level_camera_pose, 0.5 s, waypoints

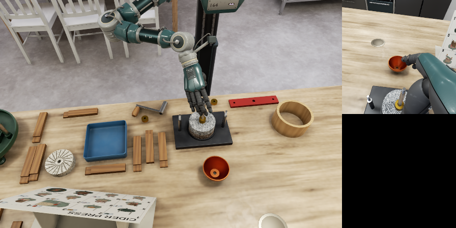R 124 684 602, 50 86 -10, -13 -4 -99, 96, tips -4 -25 114, 23 119 118, 4 121 122, -14 119 117, -33 115 95. Base. Camera 903, -2 79 61, 100 3 0
R531671400550586490487496401096t500500500i500500500m500500500r500500500l500500500 B500500500

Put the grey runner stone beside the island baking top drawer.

R531706400551585490487496401096t500499499i500502500
